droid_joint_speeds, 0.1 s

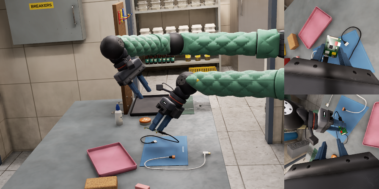R joints 96 60 -86 78 118 -112 -53, 790 -506 217, -36 33 -88, 91 -11 -41, 33. L joints 92 -9 -96 77 61 -60 6, 789 -456 82, 49 -38 -78, -87 -11 -49, 44. Torso joints 593. Camera 1669 407 618, -66 -69 -31, -70 71 -8

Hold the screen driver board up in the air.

[-0.03, -0.05, 0.02, 0.06, 0.02, 0.06, 0.09, 0.70, 0.18, 0.02, -0.23, 0.30, -0.51, 0.10, -0.08, 0.73, 0.020]
